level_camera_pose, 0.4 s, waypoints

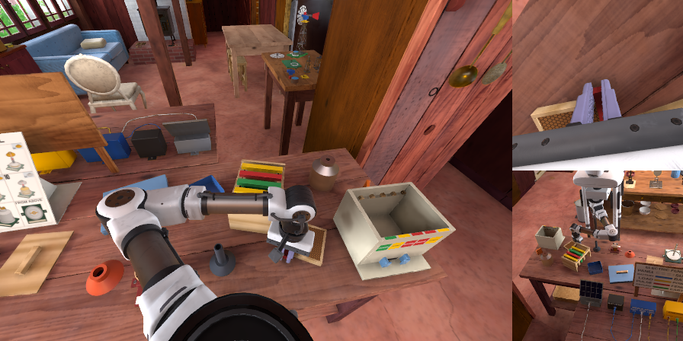R 83 584 241, -5 99 -10, -94 -1 35, 13. Base. Camera 599, 0 70 71, 100 0 0
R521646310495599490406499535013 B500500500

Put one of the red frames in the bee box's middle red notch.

R521636310488599494407491536009
